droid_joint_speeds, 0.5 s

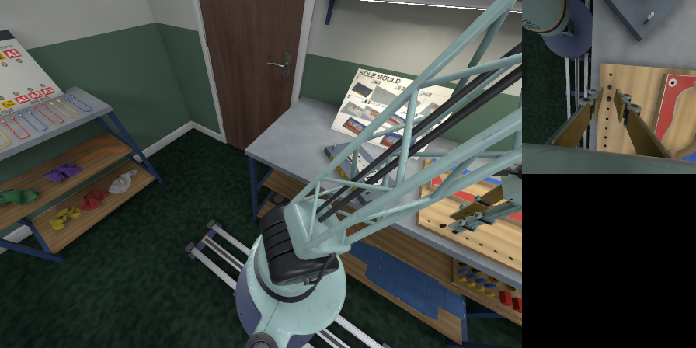R joints 135 21 127 0 33 -131, -365 -397 81, 0 0 -100, -6 -100 0, 31. Torso joints 21. Base. Camera 23 147 595, 36 -52 -77, -83 -56 0

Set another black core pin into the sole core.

[0.00, 0.04, 0.02, 0.00, -0.07, 0.00, 0.82, 0.000, 0.000, 0.000, 0.000]
